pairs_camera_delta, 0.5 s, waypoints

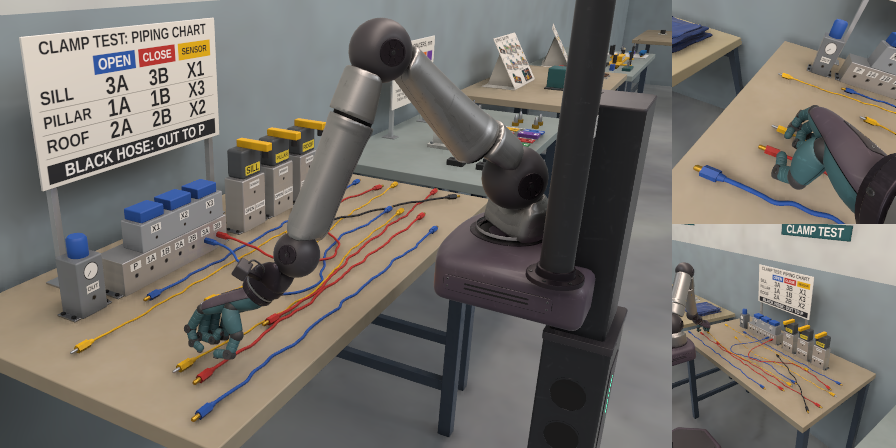R -216 226 1155, -23 97 -1, -86 -20 47, 12, tips 17 28 106, 17 66 108, 6 43 74, -10 40 66, -21 39 60. Base. Camera 671, 2 -93 -37

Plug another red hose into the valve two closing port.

position x=-6 y=+40 z=+6 rotation rx=+0.0 ry=-0.4 rz=-0.3 grip=+1 thumb thumb_x=+0 thumb_y=+1 thumb_z=+0 index index_x=+0 index_y=+0 index_z=+0 middle middle_x=+0 middle_y=+0 middle_z=-1 ring ring_x=+0 ring_y=+0 ring_z=+0 little little_x=+0 little_y=+0 little_z=+0 | base forward=+0 left=+0 turn_left=+0.0
